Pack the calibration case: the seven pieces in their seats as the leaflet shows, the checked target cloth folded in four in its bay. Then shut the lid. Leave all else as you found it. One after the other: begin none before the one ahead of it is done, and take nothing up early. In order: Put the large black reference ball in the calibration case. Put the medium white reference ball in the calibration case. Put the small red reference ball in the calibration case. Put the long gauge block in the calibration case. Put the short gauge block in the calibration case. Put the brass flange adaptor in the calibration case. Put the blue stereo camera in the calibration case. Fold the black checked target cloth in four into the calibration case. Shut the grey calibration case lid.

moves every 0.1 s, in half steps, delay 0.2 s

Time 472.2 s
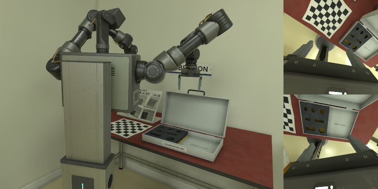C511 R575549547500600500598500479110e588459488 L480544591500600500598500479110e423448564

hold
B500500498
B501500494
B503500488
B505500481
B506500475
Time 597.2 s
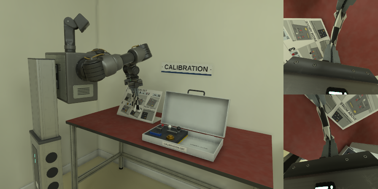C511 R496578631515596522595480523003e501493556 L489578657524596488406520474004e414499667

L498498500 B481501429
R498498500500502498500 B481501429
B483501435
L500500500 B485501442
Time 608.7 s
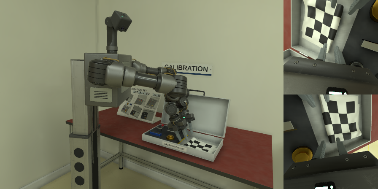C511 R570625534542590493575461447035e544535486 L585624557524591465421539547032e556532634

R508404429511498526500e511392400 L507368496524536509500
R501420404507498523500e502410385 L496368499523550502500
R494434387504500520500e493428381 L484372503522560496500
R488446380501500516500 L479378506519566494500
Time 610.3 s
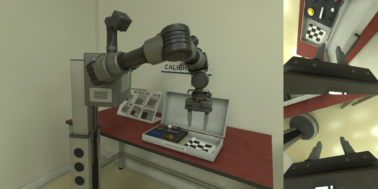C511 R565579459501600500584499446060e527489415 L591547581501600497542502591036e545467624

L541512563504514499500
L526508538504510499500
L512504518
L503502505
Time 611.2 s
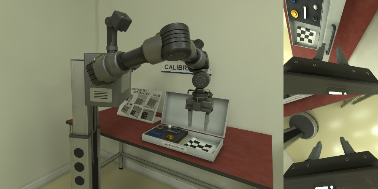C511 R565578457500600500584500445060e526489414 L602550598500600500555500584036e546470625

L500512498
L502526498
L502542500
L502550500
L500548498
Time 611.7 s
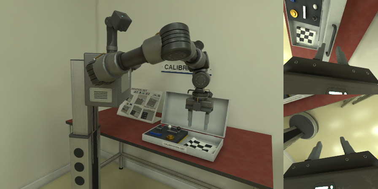C511 R565578457500600500584500445060e526489414 L603553598500600500555500584036e547472625

L500536498
L500520498
hold
hold
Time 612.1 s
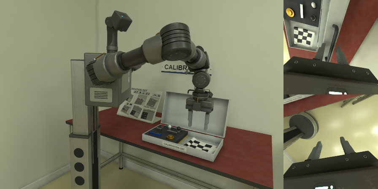C511 R565578457500600500584500445060e526489414 L603562598500600500555500584036e550477627

L500500500500500500473
hold
hold
hold
hold
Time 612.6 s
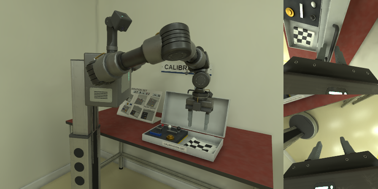C511 R565578457500600500584500445060e526489414 L603563597500600500555500584021e550477627

hold
L498500500500500500497
L498500500500500500506
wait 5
L492496489
L483492477
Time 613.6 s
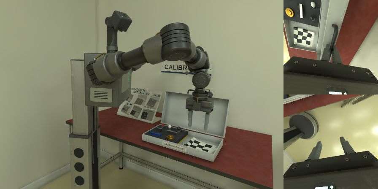C511 R565578457500600500584500445060e526489414 L603563598500600500555500583010e550477627

L468486453500500498500e493482493
L454484432e493478487
L442486412
L435492401502498500500
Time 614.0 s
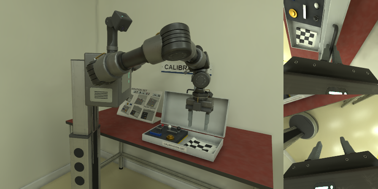C511 R565578457500600500584500445060e526489414 L599561591501600501555499583010e549476626

L433502397
L432510395502500500500
L432522395
L432532395502500498500e519504429
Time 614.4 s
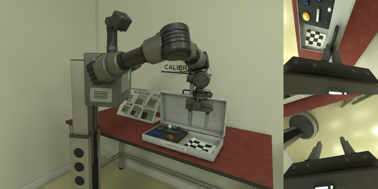C511 R565578457500600500584500445060e526489414 L586560572502600503555497584010e549472619

L435542399e521512420
L440552404502500500500e522522416
L443562409e524534414
L446570415502500500500
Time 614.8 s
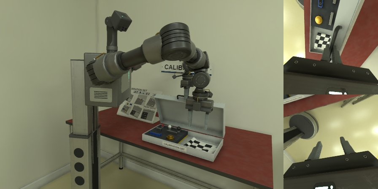C511 R565578457500600500584500445060e526489414 L571569549503600504555495584010e554475601

L449580418
L455588425502500498500
L460596432
L463602438502500498500
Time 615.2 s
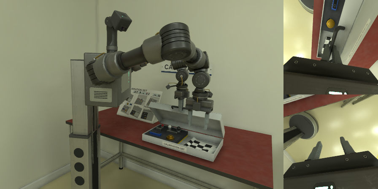C511 R565578457500600500584500445060e526489414 L561582535503600506555493584010e558482587

L469606447
L473610454502500500500e498582427
L481604467
L487596474502502500500
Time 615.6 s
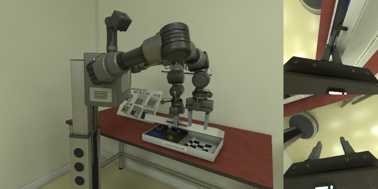C511 R565578457500600500584499445060e526489414 L553603523505600507554491584010e560498569

L493578483e497578474
L496560489500500498500e500568490
L496540493e502550498
L499530494500500500510
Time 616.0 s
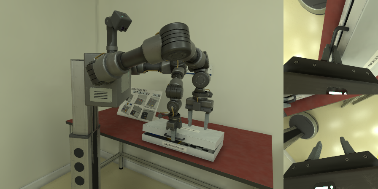C511 R565578457500600500584500445060e526489414 L550623518506599509554490583010e559518559

L499514494
hold
hold
hold
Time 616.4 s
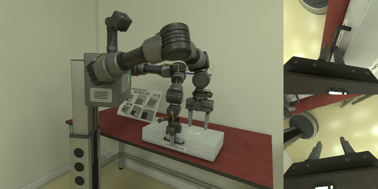C511 R565578457500600500584500445060e526489414 L550627517506599509554490583020e559522558

L501500504
hold
hold
hold
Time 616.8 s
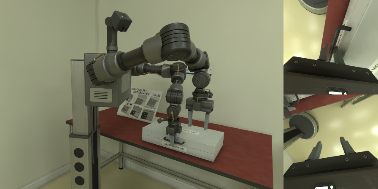C511 R565578457500600500584500445060e526489414 L550627517506599509554490583020e559522558

L498486498
L498470498
L498446498
L496426501500500500540
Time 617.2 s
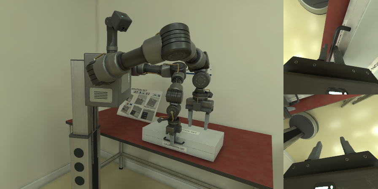C511 R565578457500600500584500445060e526489414 L550626517506599509554490583020e559522559

L499408515500500500540
L501398535500500500540
L505398558500500500540
L509404576500500500540e506414582
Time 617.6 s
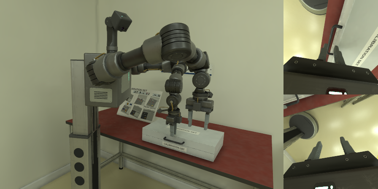C511 R565578457500600500584500445060e526489414 L550610519506599508554490583030e559511561

L510416580500500502529
L508428570
L506450550
L504468530
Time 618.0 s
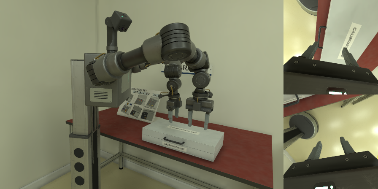C511 R565578457500600500584500445060e526489414 L551591533506600508554490583081e561494577

L503484514
hold
hold
hold
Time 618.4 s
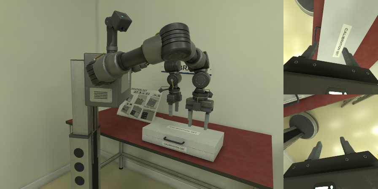C511 R565578457500600500584500445060e526489414 L552585539506600508555490583081e560488585

hold
hold
hold
hold
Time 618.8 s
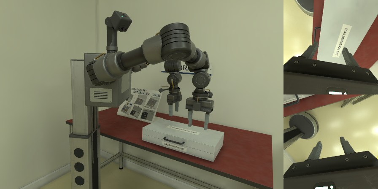C511 R565578457500600500584500445060e526489414 L552585539505599508555490583081e560488586

hold
hold
hold
hold
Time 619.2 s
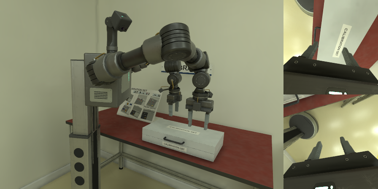C511 R565578457500600500584500445060e526489414 L552585539505599508555490583081e560488585

done
